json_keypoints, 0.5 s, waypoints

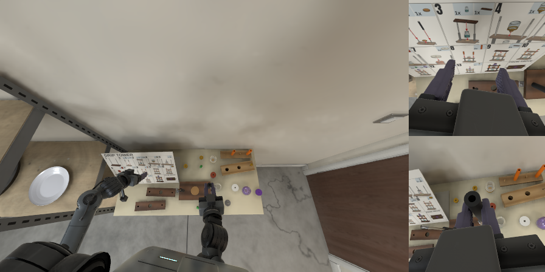R 263 -2 374, 74 19 -64, 25 -97 0, 19. L 267 411 223, 42 1 -91, 0 -100 0, 71. Base. Head 11 66. Camera 218 12 1038, 40 8 -91, 19 -98 0
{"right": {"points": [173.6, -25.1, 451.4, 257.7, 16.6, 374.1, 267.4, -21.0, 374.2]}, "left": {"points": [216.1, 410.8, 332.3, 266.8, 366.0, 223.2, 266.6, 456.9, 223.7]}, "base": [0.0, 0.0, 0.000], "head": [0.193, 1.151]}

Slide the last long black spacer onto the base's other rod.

{"right": {"points": [165.0, -19.1, 441.2, 251.5, 13.7, 364.1, 256.5, -5.7, 364.1]}, "left": {"points": [216.4, 410.5, 332.5, 267.2, 365.6, 223.5, 266.9, 456.6, 223.9]}, "base": [0.0, -0.2, 0.000], "head": [0.191, 1.150]}
